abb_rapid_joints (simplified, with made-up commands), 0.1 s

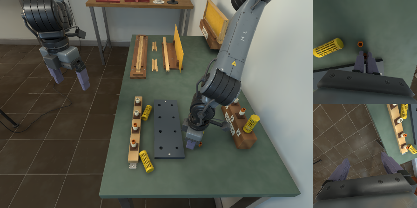R joints 11 -6 -41 99 8 -112 34, 392 36 221, 0 0 -100, 0 100 0, 94. L joints 26 59 -61 75 -53 -19 -2, 364 469 23, 0 0 -100, 100 -6 0, 12. Torso joints 655. Base. Camera 732 436 576, -67 -20 -71, -31 95 3
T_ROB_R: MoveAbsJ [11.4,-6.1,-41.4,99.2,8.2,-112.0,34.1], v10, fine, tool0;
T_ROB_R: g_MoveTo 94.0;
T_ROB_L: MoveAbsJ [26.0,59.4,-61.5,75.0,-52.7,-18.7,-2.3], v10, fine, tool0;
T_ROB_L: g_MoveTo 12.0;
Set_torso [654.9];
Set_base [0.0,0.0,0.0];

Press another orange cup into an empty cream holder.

T_ROB_R: MoveAbsJ [11.4,-6.0,-41.4,99.3,8.2,-112.0,34.1], v10, fine, tool0;
T_ROB_L: MoveAbsJ [26.0,62.7,-60.3,82.6,-55.4,-20.5,1.2], v400, fine, tool0;
T_ROB_L: g_MoveTo 0.0;
Set_base [-0.2,0.1,0.0];
